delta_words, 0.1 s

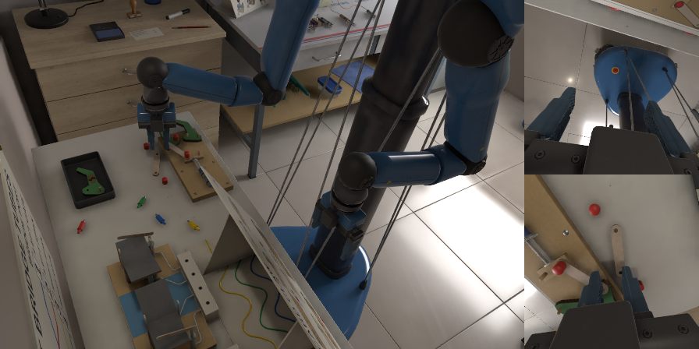R -205 767 858, 0 100 0, -98 0 -18, 28. L 245 768 573, 0 100 0, -57 0 82, 94. Base. Camera 838, 7 71 70, 99 -10 0

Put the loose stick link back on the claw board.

R left 10 down 17 near 19 cw 3 L right 0
